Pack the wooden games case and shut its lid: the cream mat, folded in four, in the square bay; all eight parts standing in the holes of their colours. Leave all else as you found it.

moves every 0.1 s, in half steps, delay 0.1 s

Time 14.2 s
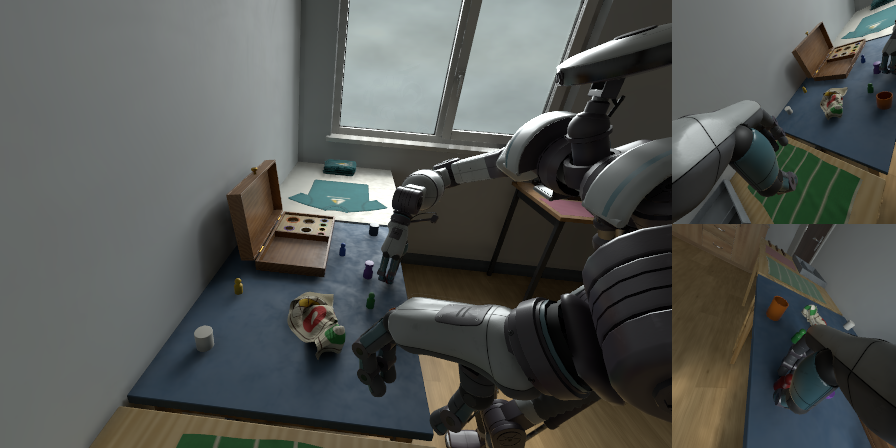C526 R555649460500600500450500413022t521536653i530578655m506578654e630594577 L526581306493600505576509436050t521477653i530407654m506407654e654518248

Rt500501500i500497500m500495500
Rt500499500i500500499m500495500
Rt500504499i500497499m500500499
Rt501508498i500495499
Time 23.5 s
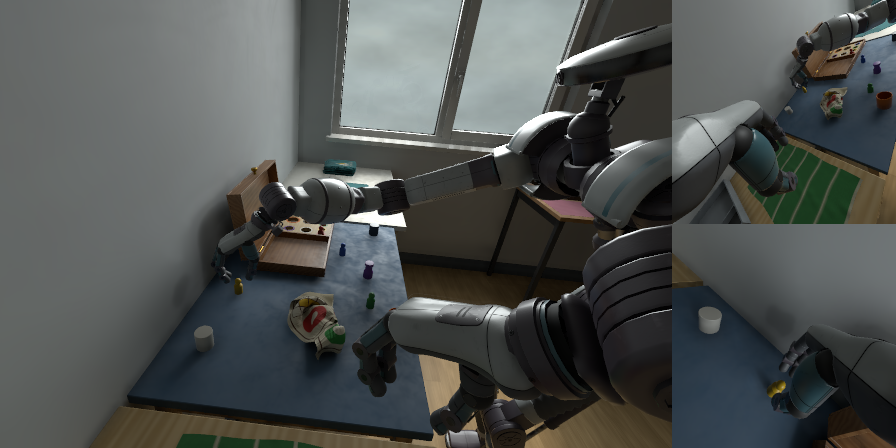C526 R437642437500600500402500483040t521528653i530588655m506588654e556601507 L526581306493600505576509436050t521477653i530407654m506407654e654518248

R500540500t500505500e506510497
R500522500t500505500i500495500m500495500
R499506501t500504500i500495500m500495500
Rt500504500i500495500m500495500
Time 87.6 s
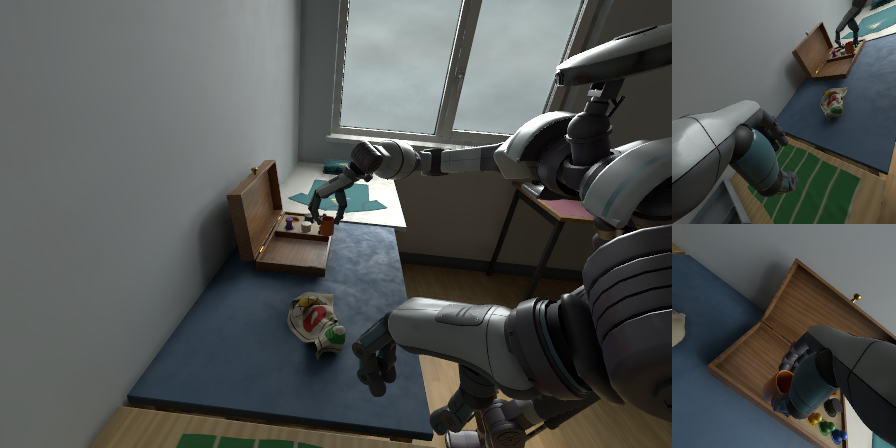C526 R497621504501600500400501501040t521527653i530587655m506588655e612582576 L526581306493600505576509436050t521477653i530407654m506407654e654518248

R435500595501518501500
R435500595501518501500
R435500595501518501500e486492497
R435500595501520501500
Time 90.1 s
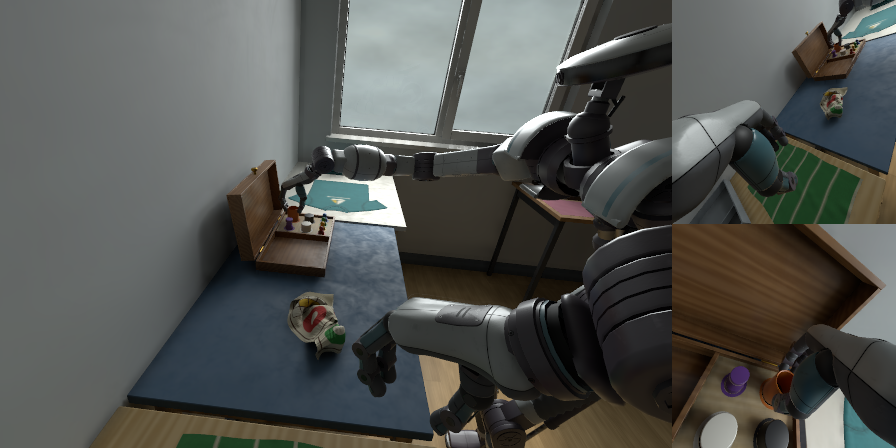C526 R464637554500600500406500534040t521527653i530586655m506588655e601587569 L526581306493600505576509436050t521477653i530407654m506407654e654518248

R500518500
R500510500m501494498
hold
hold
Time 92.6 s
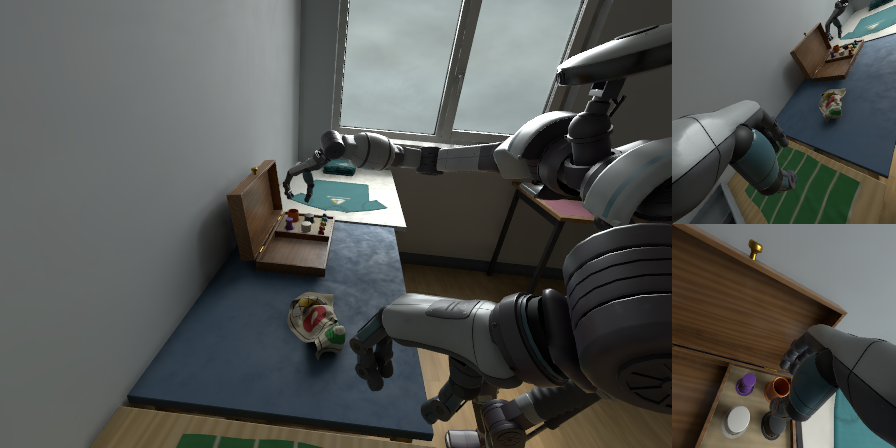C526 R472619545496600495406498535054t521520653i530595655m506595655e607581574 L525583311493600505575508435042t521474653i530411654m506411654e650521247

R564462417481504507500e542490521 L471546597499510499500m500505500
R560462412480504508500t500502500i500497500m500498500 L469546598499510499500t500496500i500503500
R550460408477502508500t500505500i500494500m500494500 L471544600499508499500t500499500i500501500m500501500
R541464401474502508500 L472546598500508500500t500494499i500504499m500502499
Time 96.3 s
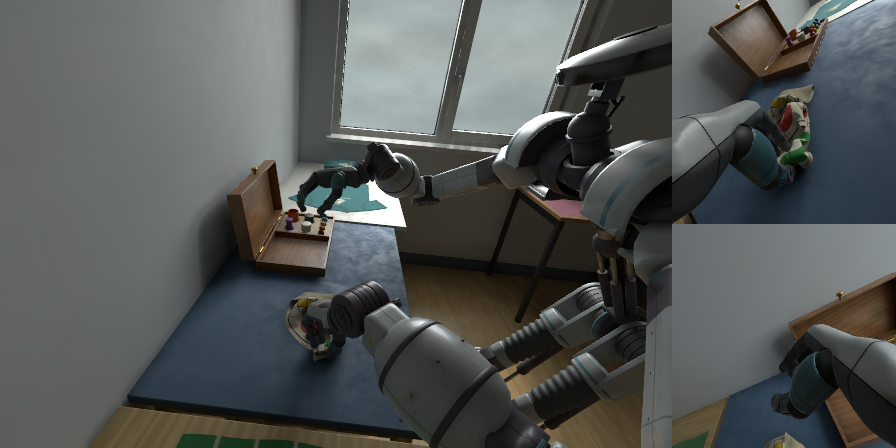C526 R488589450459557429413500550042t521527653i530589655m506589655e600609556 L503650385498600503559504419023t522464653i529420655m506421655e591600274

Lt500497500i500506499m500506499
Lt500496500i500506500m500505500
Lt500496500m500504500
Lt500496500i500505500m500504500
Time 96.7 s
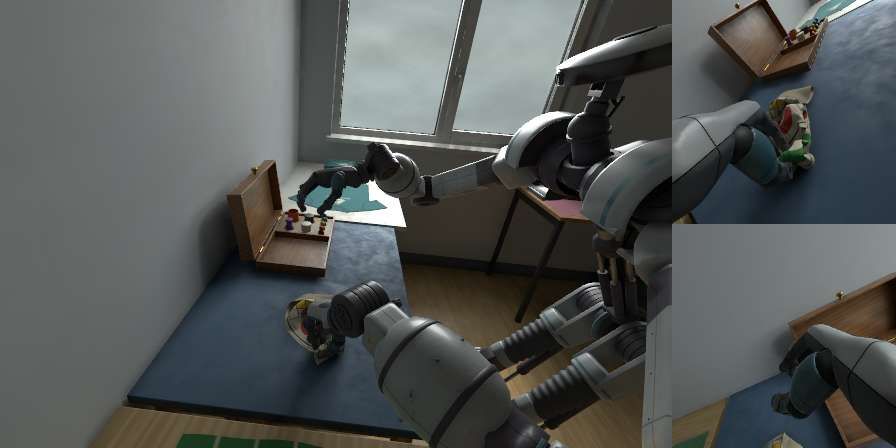C526 R488589450459557429413500550042t521527653i530589655m506589655e600609556 L503650385498600503559504419012t522460653i529426655m506428654e591600274

Lt500495500i500507500m500505500
Lt500495500i500507499m500505500
Lt500495500i500502499m500505500
Lt500493500m500506500
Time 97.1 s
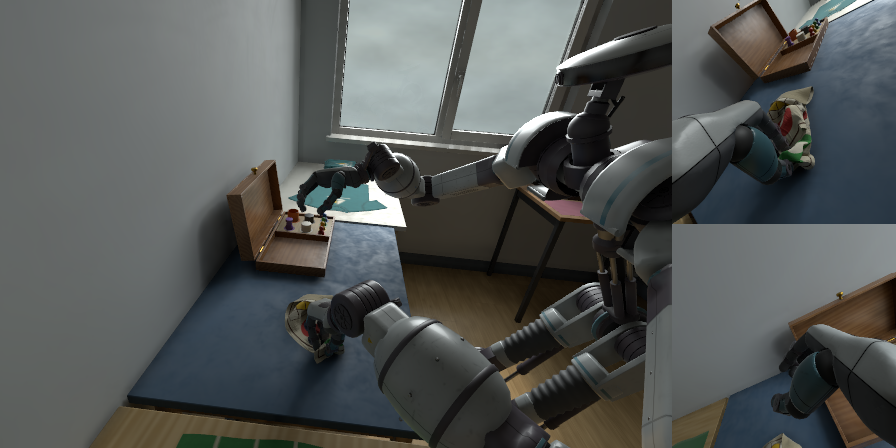C526 R488589450459557429413500550042t521527653i530589655m506589655e600609556 L503650385498600503559504419005t521457654i529431656m506432655e591600274

Lt500492499m500506499
Lt500494498i500504499m500502499
L500484500500498500500t501488496i500509498m500504497
L500454500501494501500t502483495i500512497m501506497
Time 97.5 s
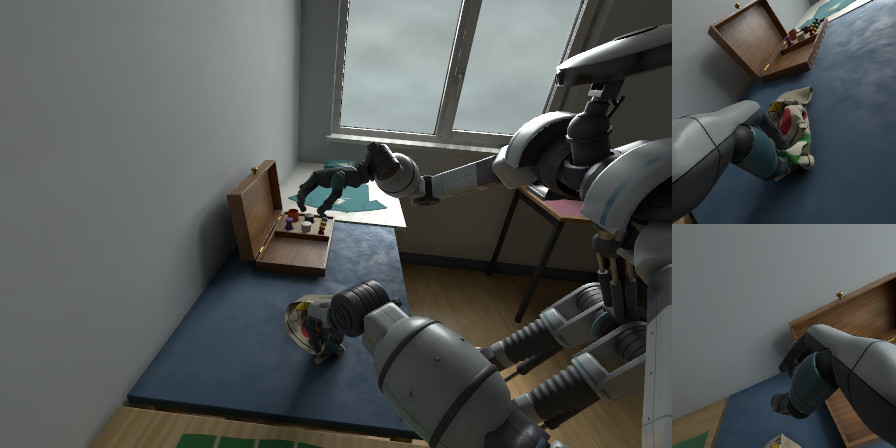C526 R489589450459557429413500550042t521527653i530589655m506589655e600609556 L503650385498600503559504419003t521456654i530430655m506435656e591600274

L499418499503488503500t502483494i500512496
L500394500503486503500
L500382500503484503500
L500382500503484503500
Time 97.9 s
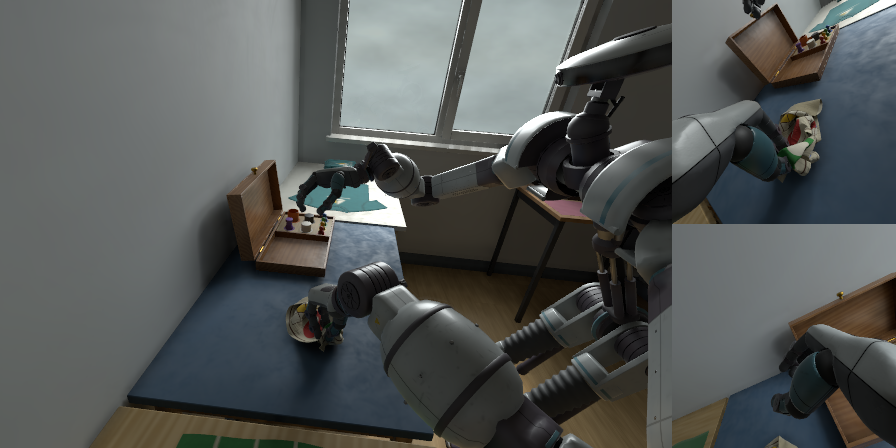C526 R488589450459557429413500550042t521527653i530589655m506589655e600609556 L503632385496600505565506424000t521454654i530434655m506435655e589594272

L497384500503484503500e477462497
L494384503503486503500e472460499
L489382505503486503500
R500502500 L484386507503486503500
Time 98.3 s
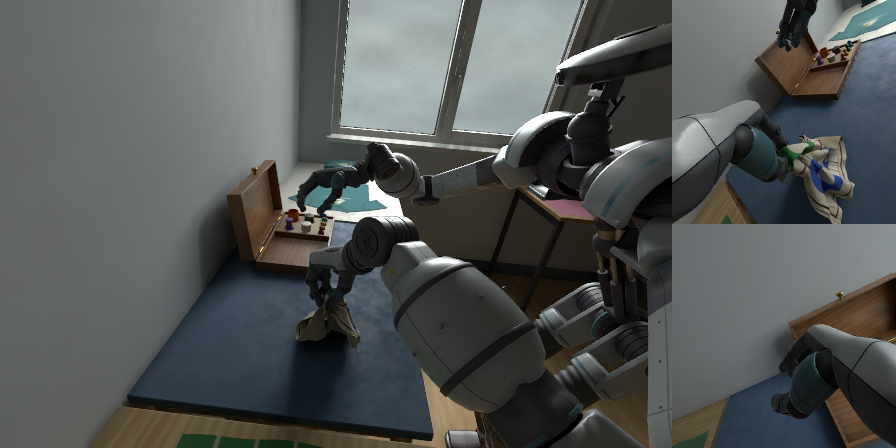C526 R488589450459557429413500550042t521527653i530589655m506589655e600609556 L502607385493600506573510432000t521454653i530434655m506435655e584587272

L477388511503486503500
L471388513504488504500
L466390513504488504500
L461390515503488506500
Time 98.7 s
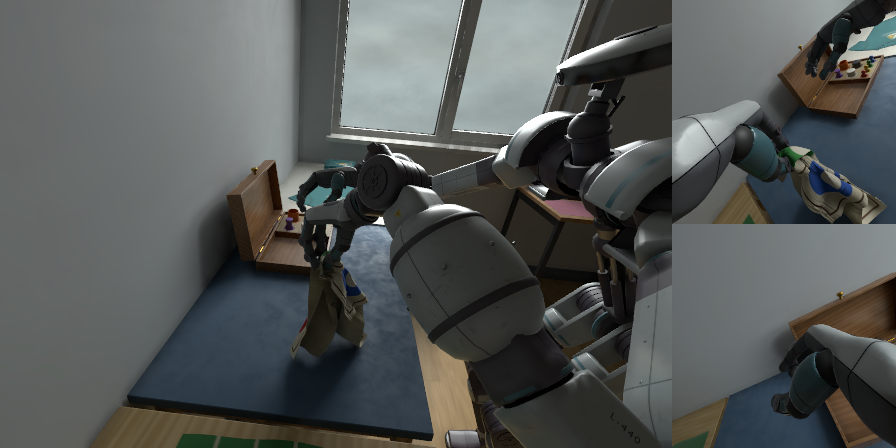C526 R488589450459557429413500550042t521527653i530589655m506589655e600609556 L497584387489599508579513440000t521454653i530434655m506435655e573582277

L459392517503490506500
L456394520503490506500e438456542
R500500500 L456396520503490506500e441452542
L456396520503490506500e444450545
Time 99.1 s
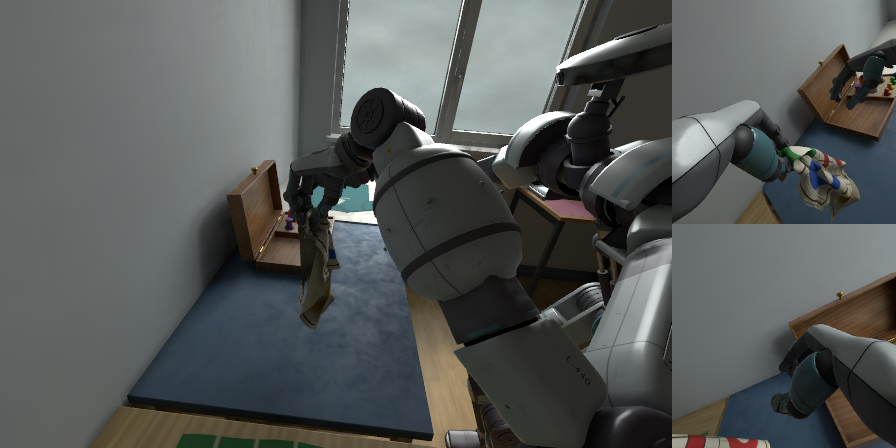C526 R488589450459557429413500550042t521527653i530589655m506589655e600609555 L488562391485599509583517447000t521454653i530434655m506435655e561573286

L457394519503490506500
L457394519504488507500
L456396520504488507500
L456396520504490507500
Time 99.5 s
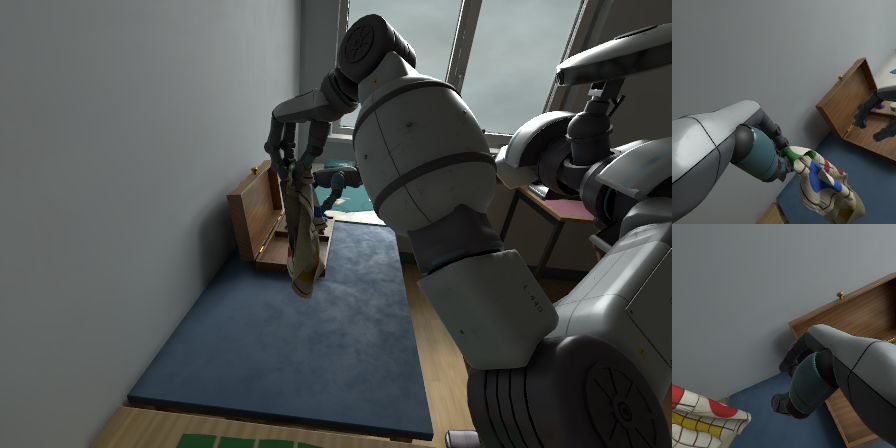C526 R488589450459557429413500550042t521527653i530589655m506589655e600609555 L480542394482598510585521452000t521454653i530434655m506435655e552565294

L461406517503492506500
L470426512501492504500
L481456507501494504500
L493482501
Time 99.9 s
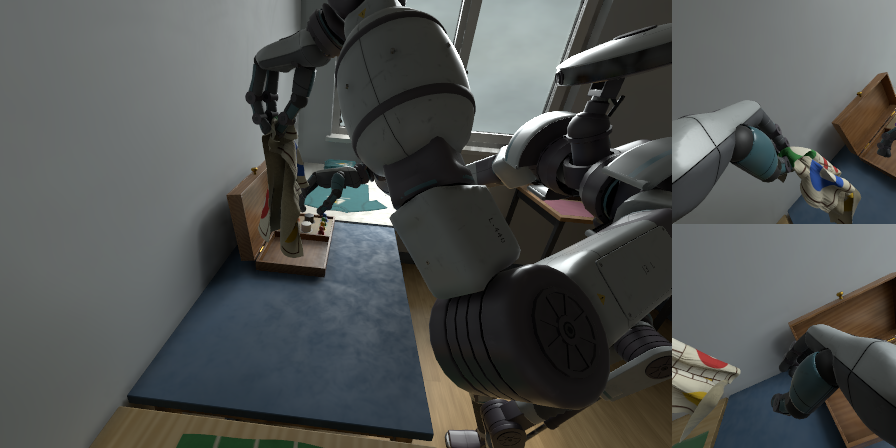C526 R488589450459557429413500550042t521527653i530589655m506589655e600609555 L472523398478597511588524458000t521454653i530434655m506435655e544554304

hold
L500500500
hold
hold
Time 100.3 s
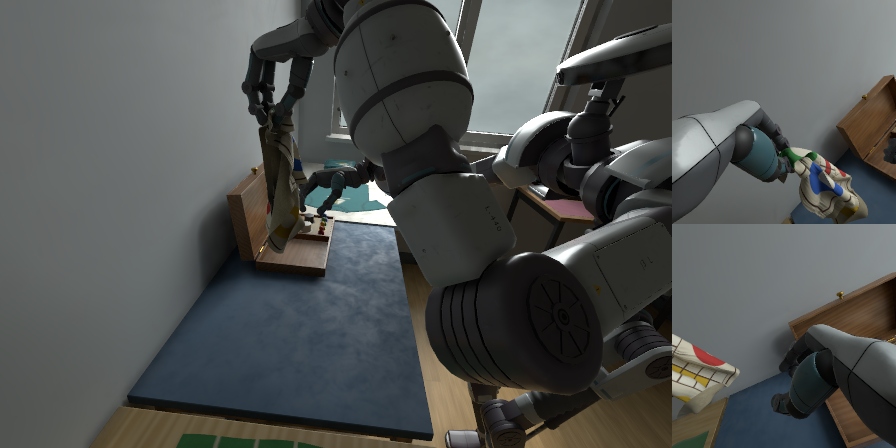C526 R488589450459557429413500550042t521527653i530589655m506589655e600609555 L471521398477597511588526460000t521454653i530434655m506435655e543553305

hold
hold
hold
hold
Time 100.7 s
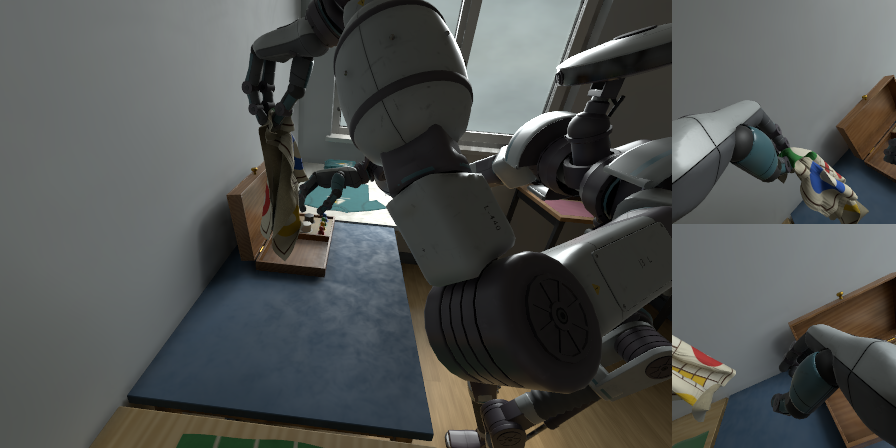C526 R488589450459557429413500550042t521527653i530589655m506589655e600609556 L471521398477597511588526459000t521454653i530434655m506435655e543553305

hold
hold
hold
hold
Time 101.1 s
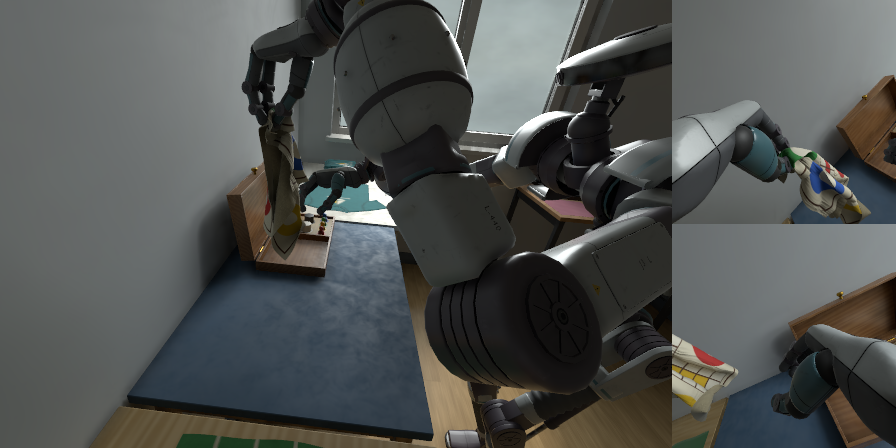C526 R488589450459557429413500550042t521527653i530589655m506589655e600609556 L471521398477597511588526459000t521454653i530434655m506435655e543553305

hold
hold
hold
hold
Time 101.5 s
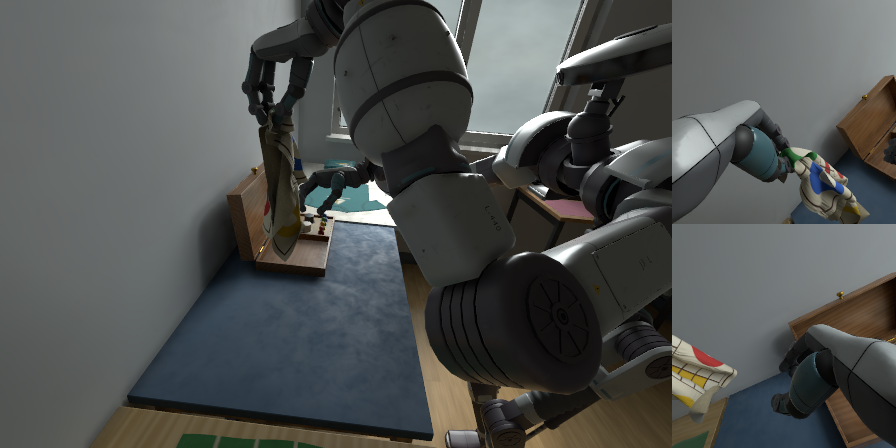C526 R488589450459557429413500550042t521527653i530589655m506589655e600609556 L471521398477597511588526459000t521454653i530434655m506435655e543553305

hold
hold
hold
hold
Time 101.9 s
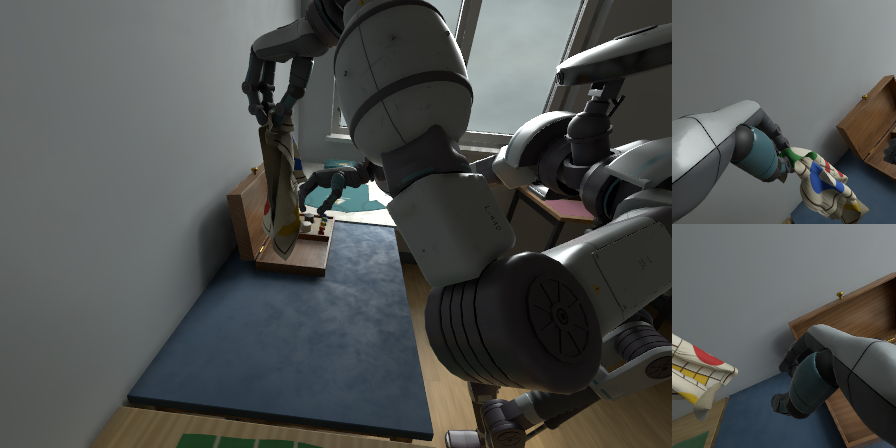C526 R488589450459557429413500550042t521527653i530589655m506589655e600609556 L471521398477597511588526459000t521454653i530434655m506435655e543553305

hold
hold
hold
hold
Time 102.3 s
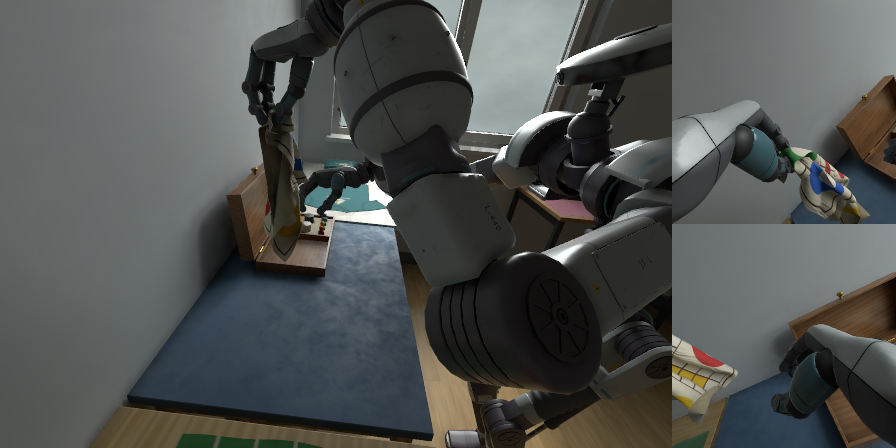C526 R488589450459557429413500550042t521527653i530589655m506589655e600609556 L471521398477597511588526459000t521454653i530434655m506435655e543553305

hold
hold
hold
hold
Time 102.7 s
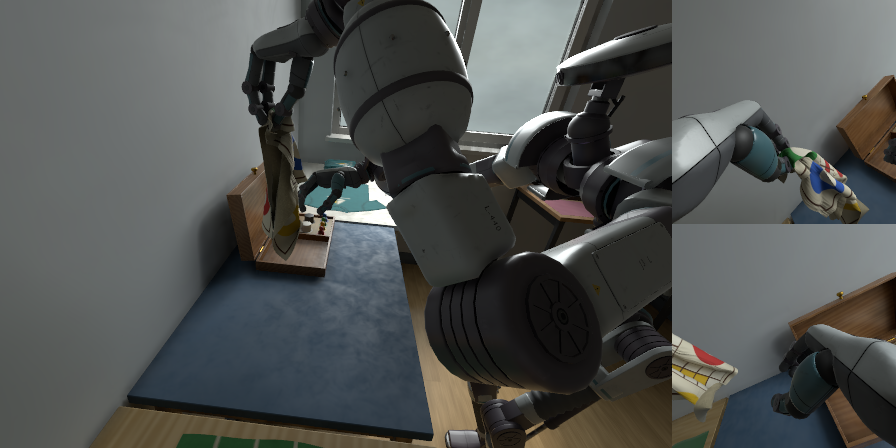C526 R488589450459557429413500550042t521527653i530589655m506589655e600609556 L471521398477597511588526459000t521454653i530434655m506435655e543553305

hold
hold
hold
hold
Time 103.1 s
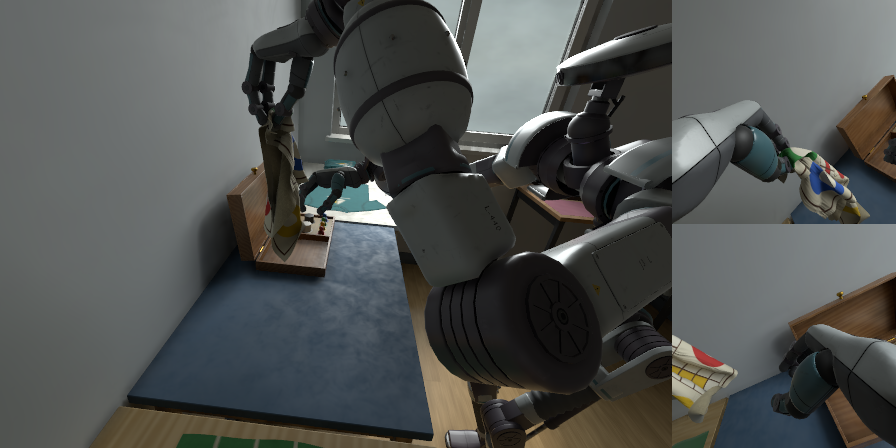C526 R488589450459557429413500550042t521527653i530589655m506589655e600609556 L471521398477597511588526459000t521454653i530434655m506435655e543553305

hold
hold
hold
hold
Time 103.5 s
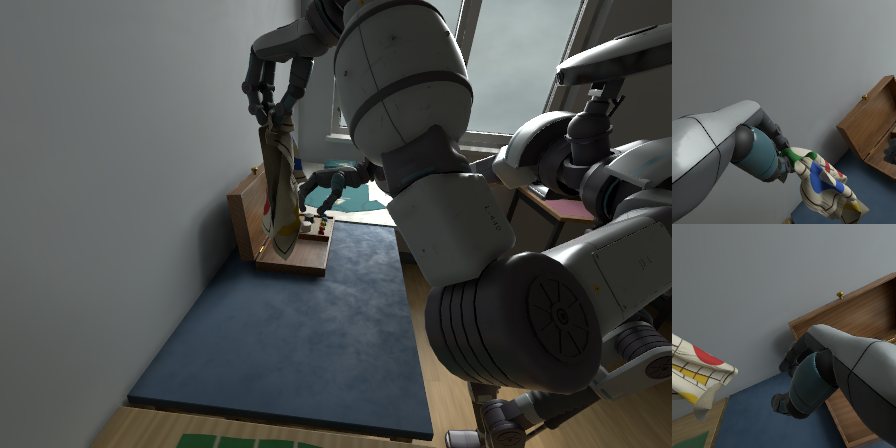C526 R488589450459557429413500550042t521527653i530589655m506589655e600609556 L471521398477597511588526459000t521454653i530434655m506435655e543553305

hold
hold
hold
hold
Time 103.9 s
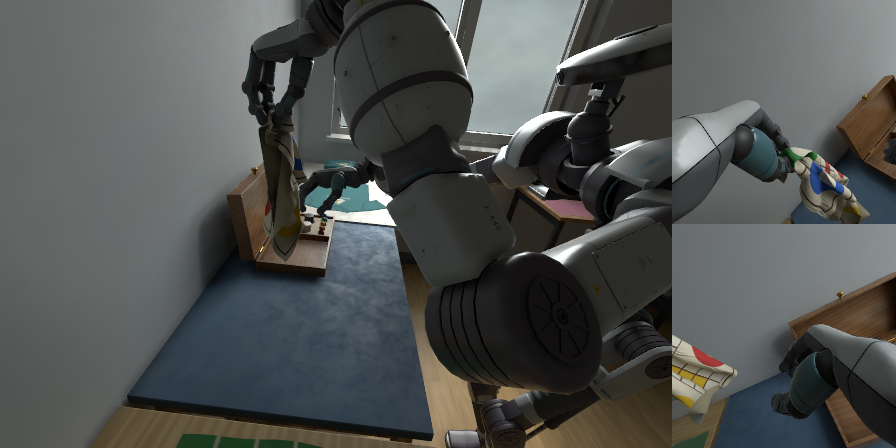C526 R488589450459557429413500550042t521527653i530589655m506589655e600609556 L471521398477597511588526459000t521454653i530434655m506435655e543553305

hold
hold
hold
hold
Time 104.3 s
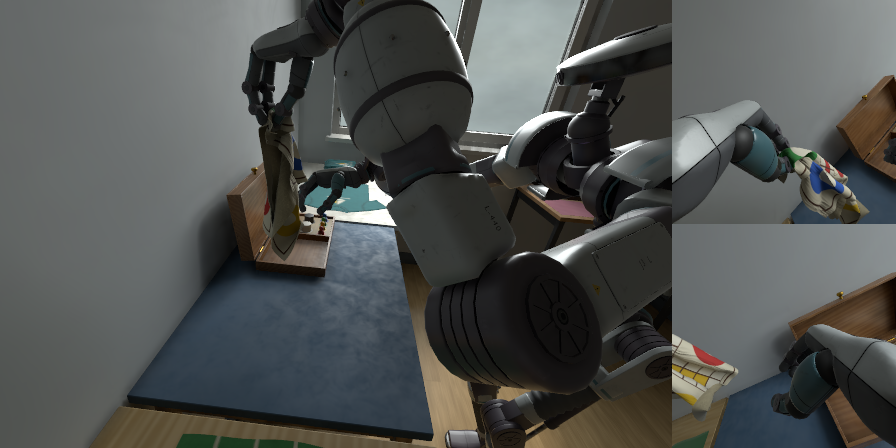C526 R488589450459557429413500550042t521527653i530589655m506589655e600609556 L471521398477597511588526459000t521454653i530434655m506435655e543553305

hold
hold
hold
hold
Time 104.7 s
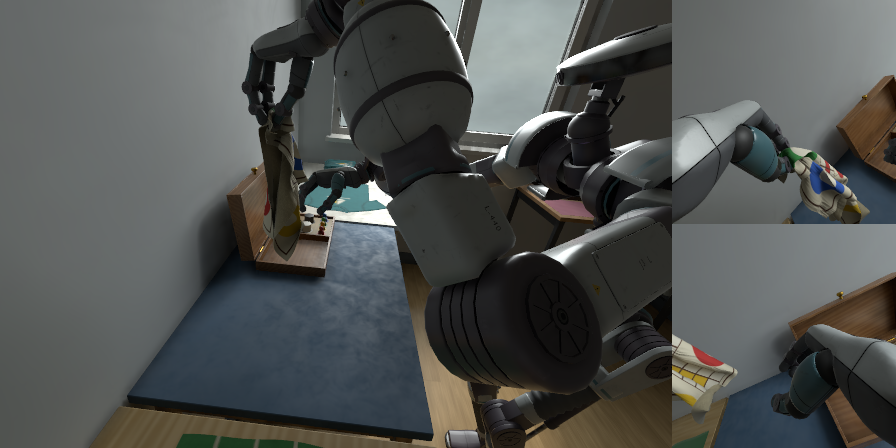C526 R488589450459557429413500550042t521527653i530589655m506589655e600609556 L471521398477597511588526459000t521454653i530434655m506435655e543553305

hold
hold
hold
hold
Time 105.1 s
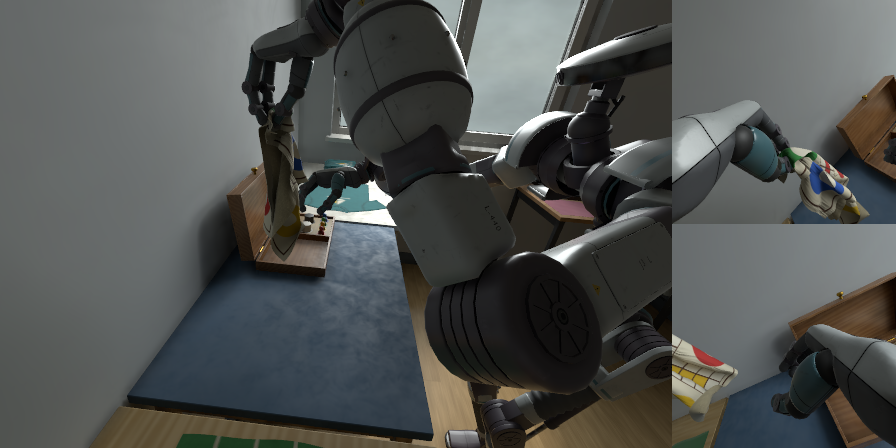C526 R488589450459557429413500550042t521527653i530589655m506589655e600609556 L471521398477597511588526459000t521454653i530434655m506435655e543553305

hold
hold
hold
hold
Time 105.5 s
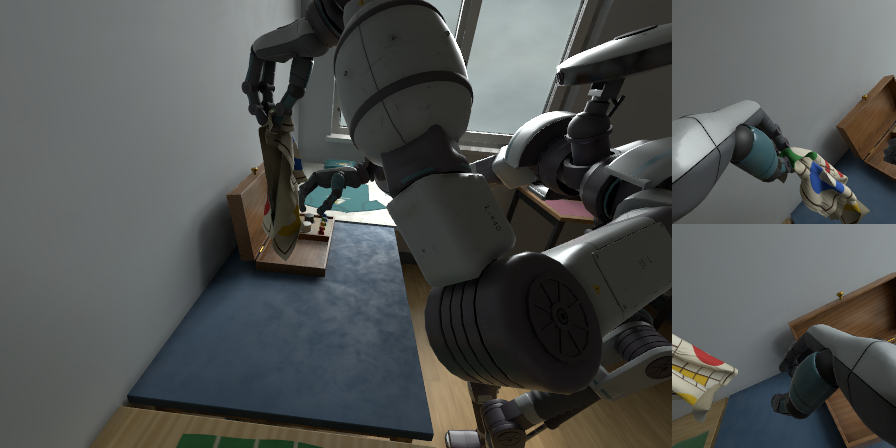C526 R488589450459557429413500550042t521527653i530589655m506589655e600609556 L471521398477597511588526459000t521454653i530434655m506435655e543553305

R499500499 L501500499500502500500
R493500490499492501500 L501500499500510500500
R488500478500480503500 L501500499500520500500
R480502467500470506500 L501500499500530500500e507506487
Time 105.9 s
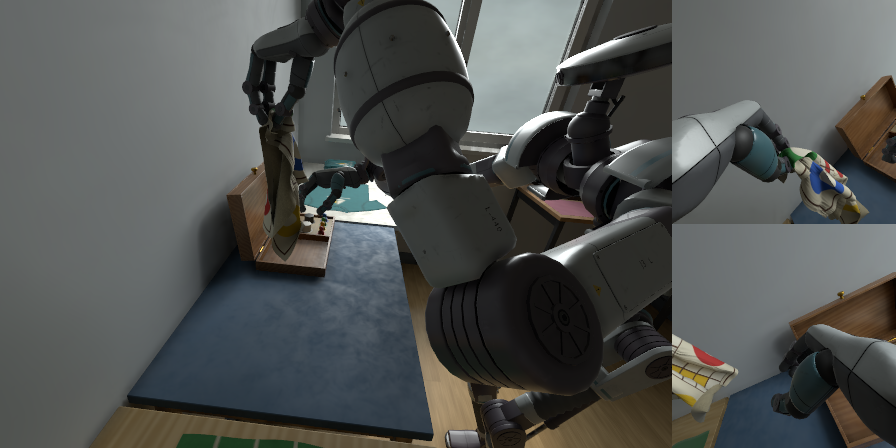C526 R488589449461557427412500547042t521527653i530589655m506589655e599608555 L472521398477597512586526455000t521454653i530434655m506435655e544554304

R474500461498466507500 L501500499500538500500
R474502458497464506500 L502500496501540499500
R476498457497462506500 L502500496501540499500
R476502457498462507500 L501502499501540499500
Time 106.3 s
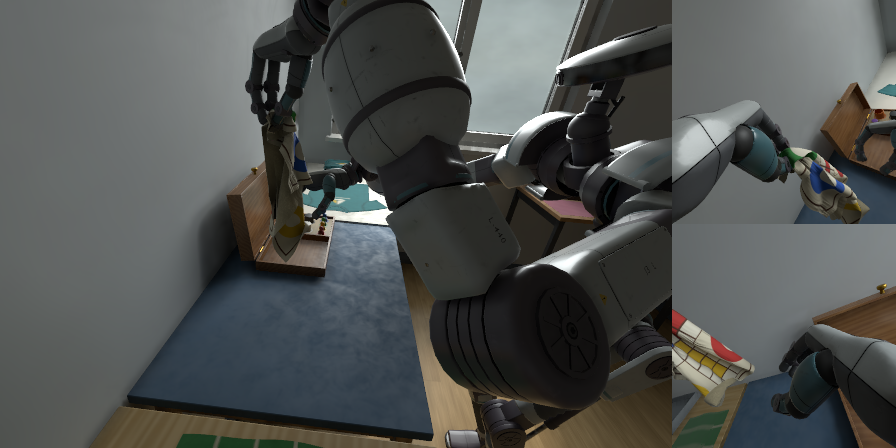C526 R484589442475555420404497527042t521527653i530589655m506589655e596606555 L472521398480597517573526437000t521454653i530434655m506435655e544555303

R473500457498462507500 L503500500500540500500
R473500457498462507500 L501500499500540500500
R473500457497462506500 L501500499500540500500
R473502457497464506500 L501502499500538497500
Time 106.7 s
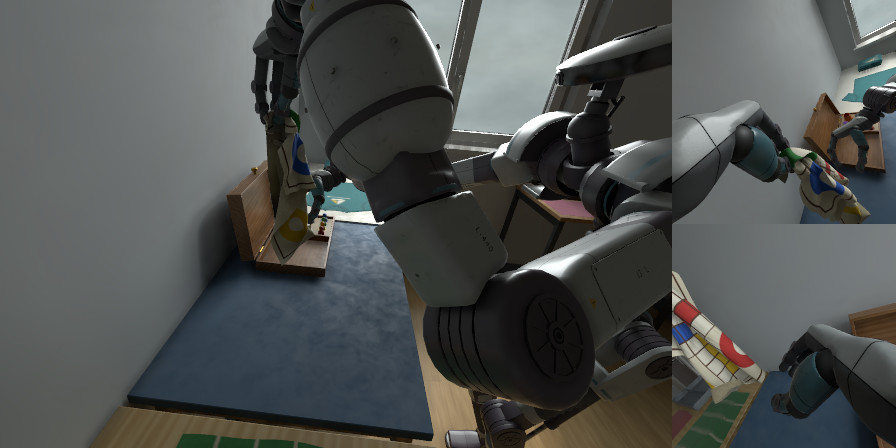C526 R479589431498554416400492497042t521527653i530589655m506589655e585600551 L473521398486597522549526417000t521454653i530434655m506435655e543557306

R471500455498464507500e447492456 L501502499500538497500
R473500454498462507500e445498445 L501500499501540499500
R473498454498462507500 L501500499500540500500
R473500454497464506500 L503500500499540499500
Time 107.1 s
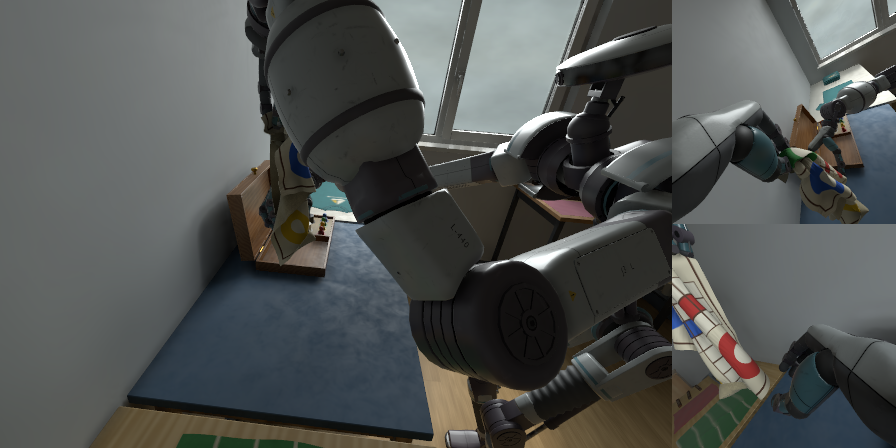C526 R474589422518553417405487471042t521527653i530589655m506589655e574599539 L474521398493596526524526407000t521454653i530434655m506435655e540557312

R473500454498464507500 L503500500499538499500
R474502453498464507500 L501498501500538500500
R474498453498464507500 L501498499500540500500
R474500453498464507500 L501500499499540499500e484472535
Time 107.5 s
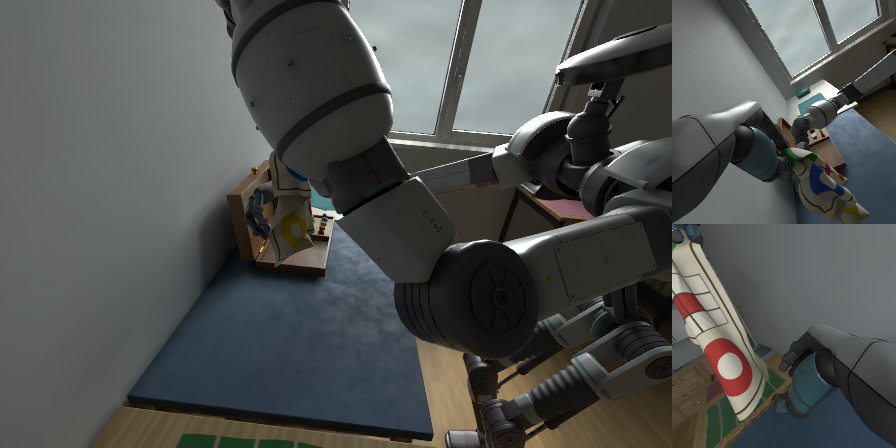C526 R470589414535553423415483450042t521527653i530589655m506589655e565600526 L474521398499596526501526404000t521454653i530434655m506435655e537555318

R476500454498464507500 L501500499499540499500m500506497e491458520
R481500460500470506500 L501500501499538499500e494446511
R485498470501478504500 L503498500500538500500e496444510
R493500484500488503500 L503500500500538500500e494442514
